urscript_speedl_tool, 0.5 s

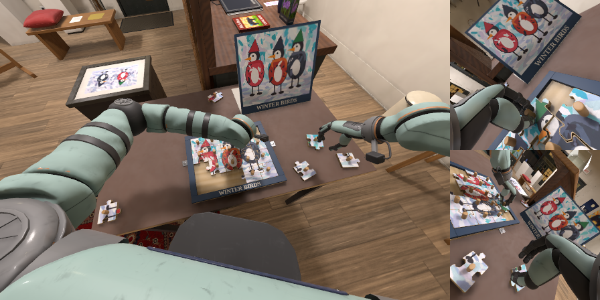R 305 416 255, -1 100 0, -50 0 87, 26, tips 13 20 104, 20 59 106, 6 59 105. L 36 494 360, 3 99 10, 6 10 -99, 2, tips 12 -31 104, 21 -49 106, 5 -44 105. Camera 528, -4 87 50, 100 4 0

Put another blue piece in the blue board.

speedl(in_tool([0.000, 0.000, 0.000, 0.00, 0.00, 0.00]), a=5) # right
rq_move(171) # right
set_thumb([0.000, 0.000, 0.000]) # right
set_index([0.000, 0.000, 0.000]) # right
set_middle([0.000, 0.000, 0.000]) # right
speedl(in_tool([-0.001, 0.000, 0.008, 0.00, 0.00, 0.00]), a=5) # left
rq_move(255) # left
set_thumb([0.001, -0.002, -0.001]) # left
set_index([0.000, 0.000, 0.000]) # left
set_middle([0.000, 0.000, 0.000]) # left
